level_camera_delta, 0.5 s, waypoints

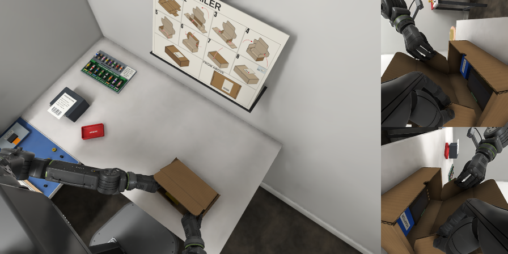R 28 974 44, 50 66 56, -69 -8 72, 0, tips 13 28 104, 17 37 104, 6 38 103, -11 39 102, -24 41 91. L -116 972 176, 50 66 56, -80 9 60, 0, tips 13 -30 103, 18 -40 104, 3 -41 104, -10 -41 103, -24 -42 92. Base. Camera 1112, 0 93 37, 100 0 0

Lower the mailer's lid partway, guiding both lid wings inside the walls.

R498540528529507474500t505529486i498483490m498495497r502495497l500500500 L506544538528508474500t503475488i498513493m501507496r501506497l500501500
